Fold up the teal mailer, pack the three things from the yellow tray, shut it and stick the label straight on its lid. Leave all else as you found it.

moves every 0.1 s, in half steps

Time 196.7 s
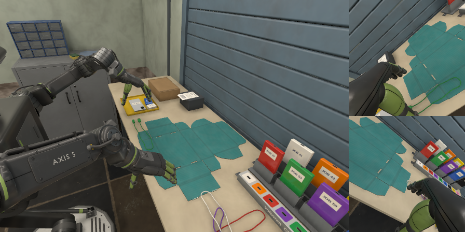C533 R487614337500600501593500537096t515488623i521606624m504606625r487607622l472604602e430543262 L461597429500600501407500463096t515512623i521394624m504394625r487393622l472396602e391575476

R497498501 L497498501
R497494501 L497494501
R497486501e500488500 L497486501e500488500
R498474499e500476500 L498474499e500476500
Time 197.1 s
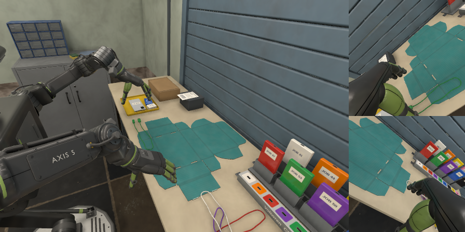C533 R487612337500600501593500537096t515488623i521606624m504606625r487607622l472604602e430542262 L461595429500600501407500463096t515512623i521394624m504394625r487393622l472396602e391574476

R498464499e500464500 L498464499e500466500
R497456501e500460500 L498456499e500460500
R497446501e498458499 L497448501e501454498
R498446499e497458498 L497448501e501454498
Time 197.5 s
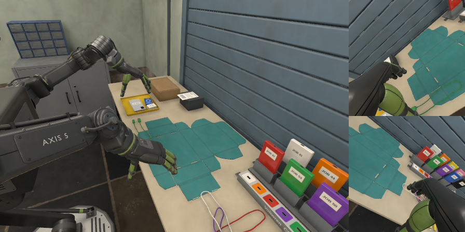C533 R487602337500600501593499537096t515488623i521606624m504606625r487607622l472604602e430534262 L461585429500600501407500463096t515512623i521394624m504394625r487393622l472396602e391565476

R498454499e498458499 L496454500e500458500
R497458501e502458501 L497458501e500460500
R497458501e502458501 L497458501e500460500
R497456501e500458500 L498458499e500458500
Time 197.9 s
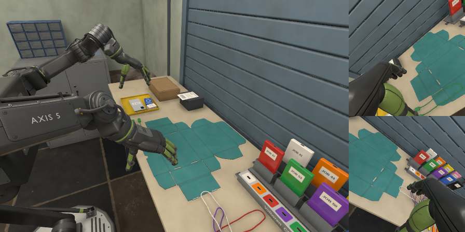C533 R487593337500600501593500537096t515488623i521606624m504606625r487607622l472604602e429525262 L461576429500600501407500463096t515512623i521394624m504394625r487393622l472396602e391556476

R498456499e500458500 L498456499e500458500
R498456499e500458500 L497456501e500458500
R497460501e502458501 L497460501e499460502
R497456501e502458501 L497458501e500460500
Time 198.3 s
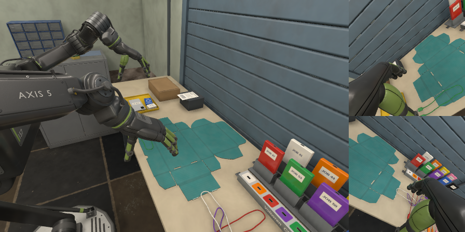C533 R487584337500600501593500537096t515488623i521606624m504606625r487607622l472604602e429516262 L461567429500600501407500463096t515512623i521394624m504394625r487393622l472396602e391546476

R497456501e502458501 L497456501e500458500
R497456501e500458500 L496456500e500458500
R497458501e500460500 L497458498e500460500
R497460501e502460501 L498460499e500462500
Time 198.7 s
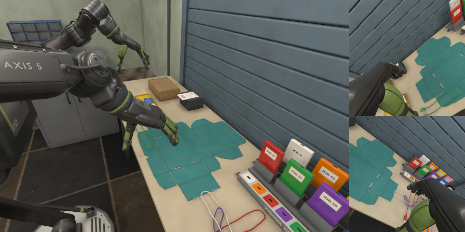C533 R487575337500600501593500537096t515488623i521606624m504606625r487607622l472604602e429506262 L461557429500600501407500463096t515512623i521394624m504394625r487393622l472396602e391537476

R498458499e502460501 L497458501e500460500
R498462499e502460501 L497462501e500462500
R497470501e503462502 L497470501e499468502
R496480500e505474503 L497482501e499478502
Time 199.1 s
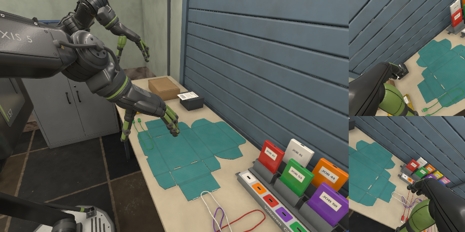C533 R487568337500600501593500537096t515488623i521606624m504606625r487607622l472604602e430498262 L461550429500600501407500463096t515512623i521394624m504394625r487393622l472396602e391529476

hold
hold
hold
hold
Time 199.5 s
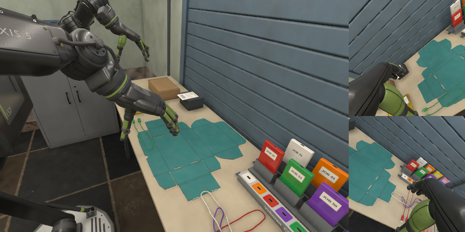C533 R487567337500600501593500537096t515488623i521606624m504606625r487607622l472604602e430497262 L461550429500600501407500463096t515512623i521394624m504394625r487393622l472396602e391528476

R497496501
B500498501
B502489505
B505476512
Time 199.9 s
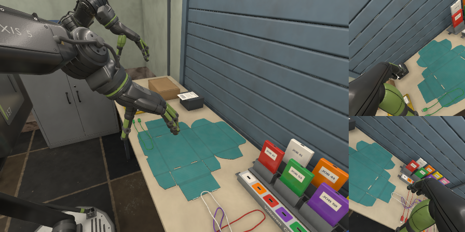C533 R488567337501600500593499538096t515488623i521606624m504606625r487607622l472604602e431497261 L461550429500600500407500462096t515512623i521394624m504394625r487393622l472396602e391528475

B507467516
B507466516
B506472513
B503486507
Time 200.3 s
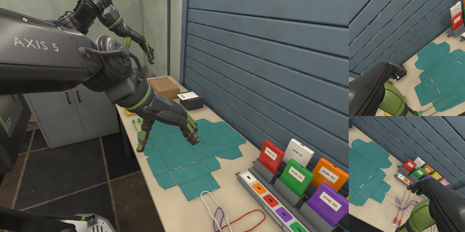C533 R498568328499600501591500542096t515488623i521606624m504606625r487607622l472604602e443497253 L468550418499600501409500458096t515512623i521394624m504394625r487393622l472396602e394528464

hold
hold
hold
hold
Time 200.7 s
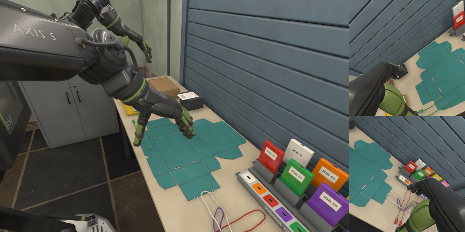C533 R495567333501600500591499542096t515488623i521606624m504606625r487607622l472604602e444496253 L464550423500600500409500458096t515512623i521394624m504394625r487393622l472396602e392528465

hold
hold
hold
hold
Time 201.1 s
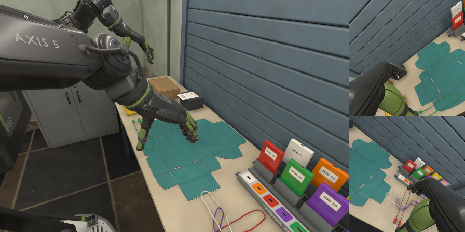C533 R497568330500600501591500542096t515488623i521606624m504606625r487607622l472604602e444497252 L466550420500600501409500458096t515512623i521394624m504394625r487393622l472396602e393528464

hold
R508514502
R528534499
R548558499
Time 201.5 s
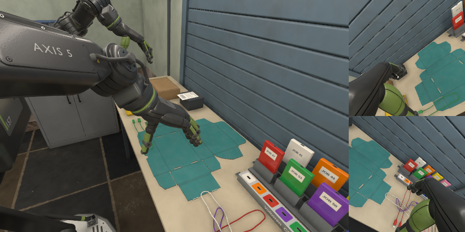C533 R501572331500600501591500542096t515488623i521606624m504606625r487607622l472604602e446498254 L465550421500600501409500458096t515512623i521394624m504394625r487393622l472396602e393528464

R563566489499504497500
R570528440500514491500
R569478388503524483500
R560466364504528481500 L493496496
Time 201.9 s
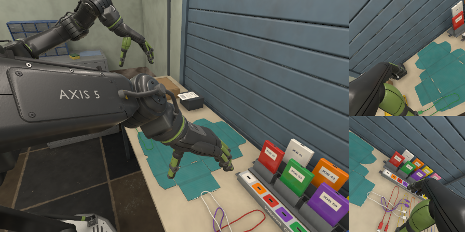C533 R517576315508600501595492530096t515488623i521606624m504606625r487607622l472604602e448504249 L466550421500600501409500458096t515512623i521394624m504394625r487393622l472396602e393528464

R546480368504526484500
R537498381503524490500
R529514395501524494500
R521530409502522497500e478550462
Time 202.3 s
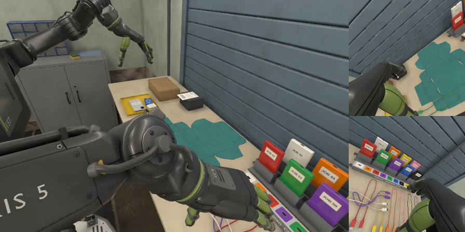C533 R525577289515599502598485512096t515488623i521606624m504606625r487607622l472604602e440517234 L466550421500600501409500458096t515512623i521394624m504394625r487393622l472396602e393528464

R515540424504518500500e482542471
R507548438504516500500
R503556449503514502500
R501564462504512505500
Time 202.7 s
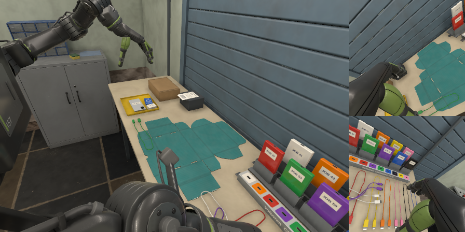C533 R528589276514599504599486500096t515488623i521606624m504606625r487607622l472604602e437526229 L466550421500600501409500458096t515512623i521394624m504394625r487393622l472396602e393528464

R502570471505512507500
R499576481505512507500
R496580486503510506500
R492582498502508508500
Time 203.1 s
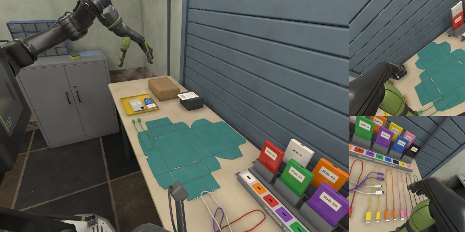C533 R528607272508599507599492492096t515488623i521606624m504606625r487607622l472604602e439537228 L466550421500600501409500458096t515512623i521394624m504394625r487393622l472396602e393528464

R491580511502508508500
R493568542502502508500
R497550571502494508500
R499538593501488510500
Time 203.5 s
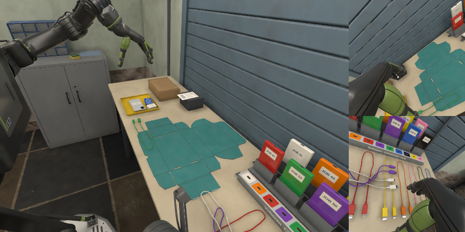C533 R527621283501600509600499492096t515488623i521606624m504606625r487607622l472604602e440569231 L466550420500600501409500458096t515512623i521394624m504394625r487393622l472396602e393528464

R500518631498478508500 L502510505
R502492677498468503500 L505526507
R500476697499464502500 L509540512
R491478655497472501500 L518566517
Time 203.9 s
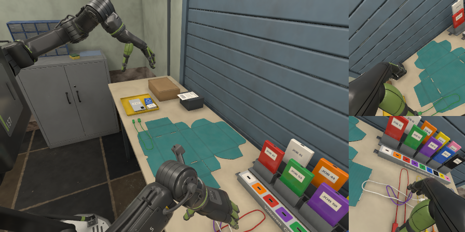C533 R527620319496600507599503514096t515488623i521606624m504606625r487607622l472604602e454587253 L468557423500600501409500458096t515512623i521394624m504394625r487393622l472396602e393531465

R482484602497484498500 L526592519
R477486583497488496500 L529604518
R474486588499486497500 L530606519e503548504
R472488596497484496500e526508565 L532608525
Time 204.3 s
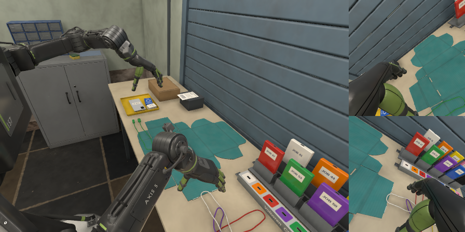C533 R523618339497600504597502525096t515488623i521606624m504606625r487607622l472604602e461591267 L476580427499600501409500458096t515512623i521394624m504394625r487393622l472396602e394542466

R473488597497486496500e526504569 L532606525
R474486600497486496500 L532608525
R473488597497486498500 L531608522
R473488597497484496500 L529604518499502497500
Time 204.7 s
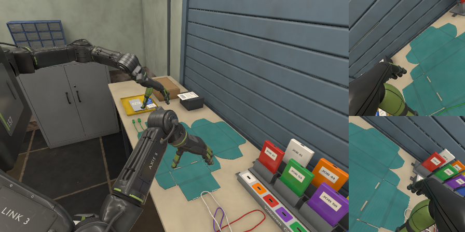C533 R518616361499600501594501535096t515488623i521606624m504606625r487607622l472604602e466592283 L483605432499600500409499459096t515512623i521394624m504394625r487393622l472396602e395553465

R473492590497486496500 L526596515
R477512570497490498500 L520584502
R484536546 L513570489e520532481
R488548525501498498500 L507552483
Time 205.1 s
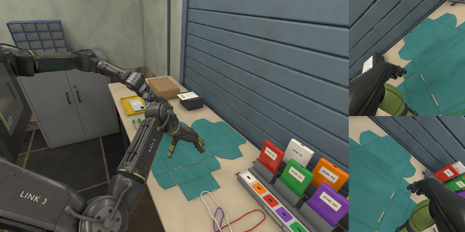C533 R513621375500600499591501541096t515488623i521606624m504606625r487607622l472604602e466593295 L488623432500600500409500459096t515512623i521394624m504394625r487393622l472396602e398563462

R490546513 L503532486
R494526506 L499516493
hold
R498498499
hold
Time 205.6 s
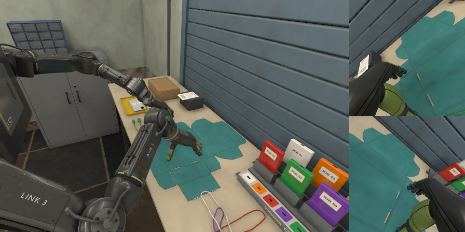C533 R513626376500600500591500541096t515488623i521606624m504606625r487607622l472604602e464596296 L488626431501600500409500459096t515512623i521394624m504394625r487393622l472396602e399565461

hold
hold
R499496497 L499496497
R497494496 L499494497
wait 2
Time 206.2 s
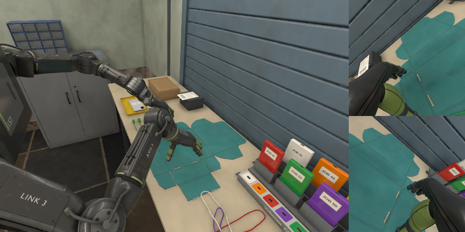C533 R513625376500600500591500541096t515488623i521606624m504606625r487607622l472604602e464596296 L488625431501600500409500459096t515512623i521394624m504394625r487393622l472396602e399565461

hold
R511510483500502500500 L484502484503504504500
R526524466498504499500 L468506466508508507500
R540538449497504498500 L452510446510514510500
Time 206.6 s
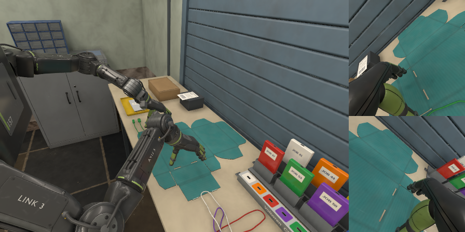C533 R517629372501600499592500539096t515488623i521606624m504606625r487607622l472604602e464596294 L484627426497600503407499463096t515512623i521394624m504394625r487393622l472396602e399565461

R548546438495506497500e500498468 L439514432513518514500e511500492
R542546445495506497500 L433518426515520515500e515500490
R529538464 L433518426515520515500e520506484
R514532483 L434518429515520515500e523512479
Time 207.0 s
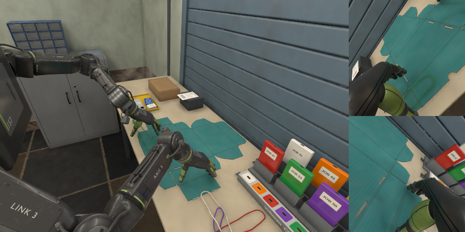C533 R525639361502600496593500537096t515488623i521606624m504606625r487607622l472604602e463597288 L469631411488598515403492477096t515512623i521394624m504394625r487393622l472396602e402566458

R501526494 L440518439514518512500e524510477
R496518500 L455520457509512509500e520508481
R496512503500502500500 L477522476503506506500
R497512501 L491524491
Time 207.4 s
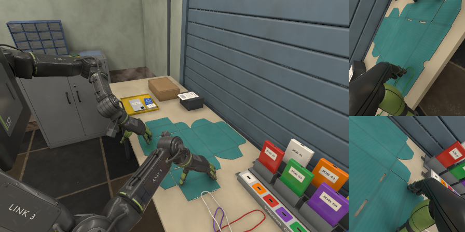C533 R525641361504600496593498536096t515488623i521606624m503606625r487607622l472604602e462598288 L461635403484596522402487484096t515512623i521394624m504394625r487393622l472396602e406568455

L498524499
L499518502
Rm501501501 L500512500
Rm501502501 L500506500
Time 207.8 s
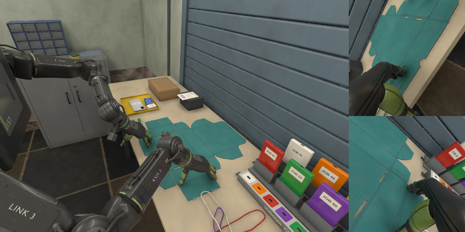C533 R526642361504600496593497536096t515487623i521606624m503605625r487607622l472604602e462598288 L461639403484596522402487484096t515512623i521394624m504394625r487393622l472396602e406571454

hold
hold
Rm501502501 L505500503502500501500
L517500507506498501500
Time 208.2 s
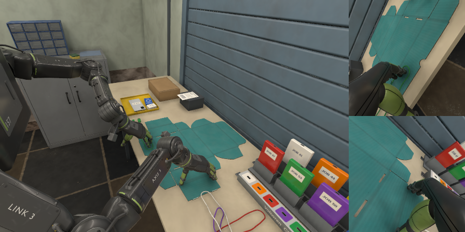C533 R526641361504600496593497536096t515487623i521606624m504605625r487607622l472604602e462598288 L462639404484596523402488484096t515512623i521395624m504394625r487393622l472396602e406571454

Rm501503501 L529502514509494500500
Rm502503501 L541502521510490503500
R496512500t501501501 L549502532510486503500
L554502546505482503500
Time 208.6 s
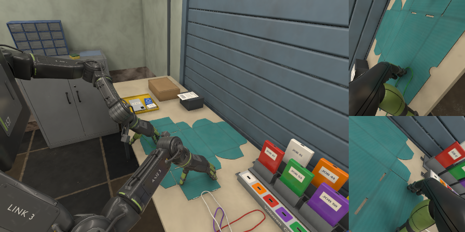C533 R526641361505600497593497536096t515488623i521606624m504607626r487607622l472604602e462598288 L471639409481594528404488475096t515512623i521395625m504394625r487393622l472396602e410571450

L557502557502480501500i501498499
Rt500501500m501501500 L557502562500480500500
L554502567500480500500i501498499
L552500570500478500500
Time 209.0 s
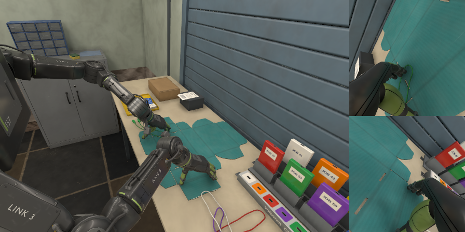C533 R526642361505600496593497536096t515488623i521606624m504607625r487607622l472604602e462598288 L484639422477594525409488461096t515512623i521394624m504394625r487393622l472396602e412570447

L548500570498478499500
L542500569498480499500
L536500571498482499500i500501501
Rt500501500m501500500 L529500567498482499500
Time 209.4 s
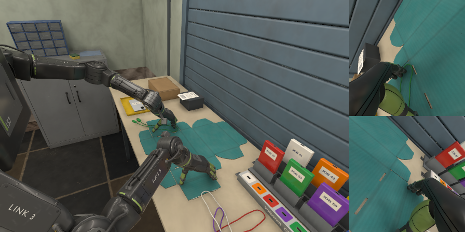C533 R526642361504600496593497536096t515488623i521606624m504607625r487607622l472604602e462598288 L493639437475595519416488448096t515512623i522393624m504395625r487393622l472396602e415570445

L522500563501484498500i499501500
L515502559501486498500i499501500m500498500
L506500558498484499500
Rt499501500m501499501 L498498570498482499500m500498500
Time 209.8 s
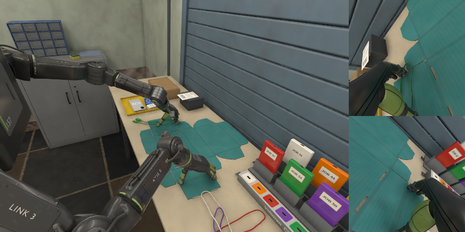C533 R526642361504600496593497536096t516488623i521606624m504608624r487607622l472604602e462598288 L496639450473595516422488438096t515512623i521395624m504393625r487393622l472396602e416570443

Rt498502500m501498502 L493496578497480496500i500498499
L490494584498478495500i500499500
Rt499503500 L487496584498478495500m500501500
Rt499503501 L486500584497480496500
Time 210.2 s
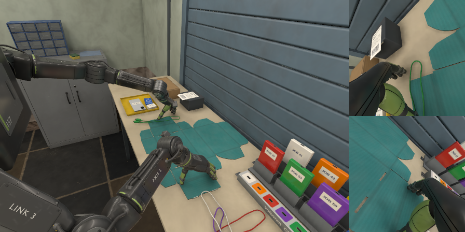C533 R526642361504600496593497536096t515490622i521606624m504608625r487607622l472604602e462598288 L494639468474596509433489427096t515512623i521394624m504393625r487393622l472396602e414570445

Rm501498501 L482502582496480495500
Rm501497501 L479502575498480495500
L476500571498480495500
Rt500502500 L477500563498482495500
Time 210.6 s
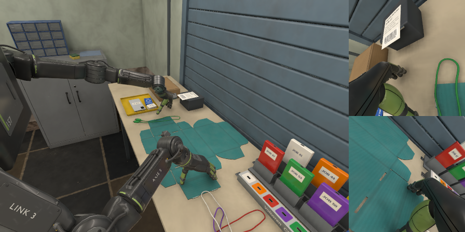C533 R526642362504600496593497536096t515490623i521606624m504608625r487607622l472604602e462598288 L490640485476597503445489418096t515512623i521394624m504394625r487393622l472396602e414571446

L477500554500486496500
Rm501497501 L481500542499490497500
Rm501496501 L487500527499492497500
hold
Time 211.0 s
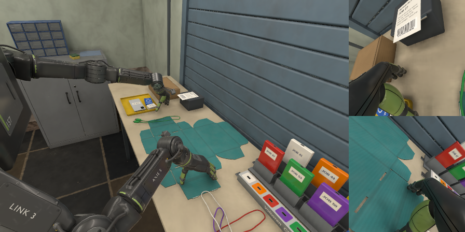C533 R526642361504600496593497536096t515490623i521606624m504608625r487607622l472604602e462598288 L487640493479598500450490414096t515512623i521394624m504394625r487393622l472396602e414570445

Rt501502501 L496500500
hold
Rm501495502 Lm499499500
hold
hold
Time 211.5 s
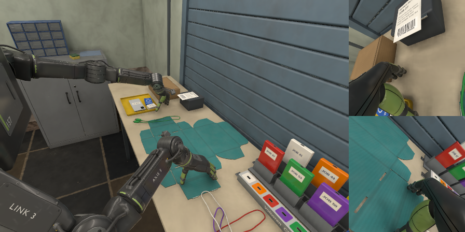C533 R526641361504600496593497536096t515491623i521606624m504607625r487607622l472604602e462598288 L487640493479598501450490414096t515512623i521394624m504394625r487393622l472396602e414571446

L498498499
hold
Rm501495501
hold
Rm501494501
Lm501500500
Li501500500
hold
Rm501494502
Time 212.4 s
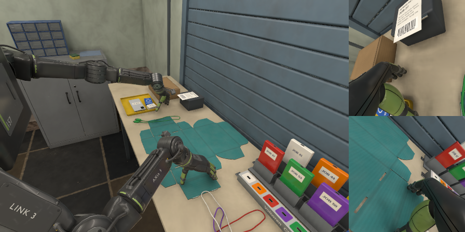C533 R526641362504600496593497536096t515491623i521606624m504607625r487607622l472604602e462598288 L487640493479598501451490414096t515512623i521394624m504393625r487393622l472396602e414571445

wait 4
Rm501493502
hold
Li499500500
Rm501493501
hold
hold
Lm500500501
hold
Li501500500
hold
hold
Lm501500500
Lm501500499
hold
Rm501492502
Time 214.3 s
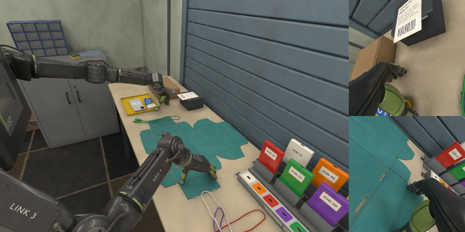C533 R526641362504600496593497536096t515490623i521606624m504607625r487607622l472604602e462598288 L487640493479598501450490414096t515512623i521394624m504393625r487393622l472396602e414571445

hold
hold
Li499500500
hold
Lm500500501
hold
Lm499500500
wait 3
Li501500500
hold
Rm500492501 L497490494m500501501
L499478490499504502500
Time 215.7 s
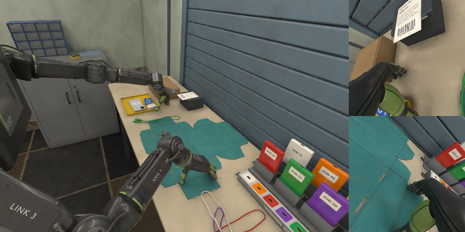C533 R526641362504600496593497536096t515490623i521606624m504607625r487607622l472604602e462598288 L487640492478598501450490414096t515512623i521394624m504394625r487393622l472396602e414570446

L507470472499506502500
Rt501502500m501492502 L516472447500506500500
L525478422500508500500m500499499
L532482410499508502500
